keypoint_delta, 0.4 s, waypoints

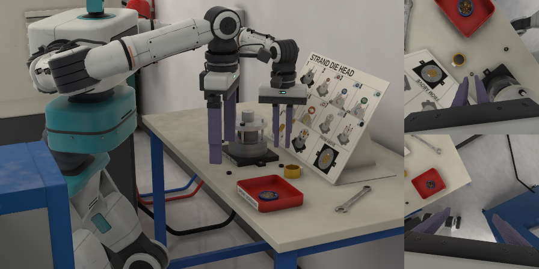R 35 481 1326, 0 100 0, -24 0 -97, 128. L 211 633 1767, 0 100 0, -98 0 20, 19. Base. Camera 706, -1 32 95, 100 2 0

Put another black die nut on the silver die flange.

R500500500 L500541500500500483499500519 B500500500
